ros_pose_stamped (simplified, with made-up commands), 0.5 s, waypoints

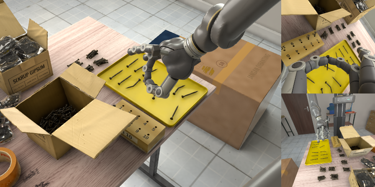R 607 -142 858, 47 39 -79, 86 -41 31, 0, tips 0 -12 158, 30 98 175, 0 8 160, -30 94 176. Camera 107 292 1487, 54 -44 -72, -61 -79 4
pose: {position: {x: 0.6069, y: -0.1419, z: 0.8584}, orientation: {x: -0.774, y: -0.544, z: -0.324, w: 0.027}}
gripper: {position: 0.0000}
thumb: {thumb_x: 0.0000, thumb_y: -0.0117, thumb_z: 0.1577}
index: {index_x: 0.0303, index_y: 0.0978, index_z: 0.1754}
middle: {middle_x: 0.0000, middle_y: 0.0083, middle_z: 0.1601}
ring: {ring_x: -0.0303, ring_y: 0.0941, ring_z: 0.1764}

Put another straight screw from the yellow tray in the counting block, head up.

pose: {position: {x: 0.5576, y: -0.0773, z: 0.8781}, orientation: {x: -0.741, y: -0.378, z: -0.523, w: 0.187}}
gripper: {position: 0.0004}
thumb: {thumb_x: 0.0000, thumb_y: -0.0079, thumb_z: 0.1556}
index: {index_x: 0.0303, index_y: 0.0974, index_z: 0.1756}
middle: {middle_x: 0.0000, middle_y: 0.0033, middle_z: 0.1575}
ring: {ring_x: -0.0303, ring_y: 0.0940, ring_z: 0.1764}
